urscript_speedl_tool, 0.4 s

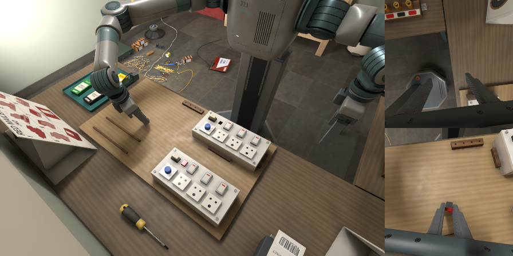R -223 674 576, 27 95 17, 56 -1 -83, 21. L 431 560 410, 0 100 0, -60 0 -80, 90. Base. Camera 727, -2 79 62, 100 3 0

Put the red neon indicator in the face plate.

speedl(in_tool([-0.025, 0.003, -0.007, 0.03, -0.96, -0.02]), a=5) # right
rq_move(254) # right
speedl(in_tool([0.000, 0.000, 0.000, 0.00, 0.00, 0.00]), a=5) # left
rq_move(76) # left
set_base([0.000, 0.000, 0.000])
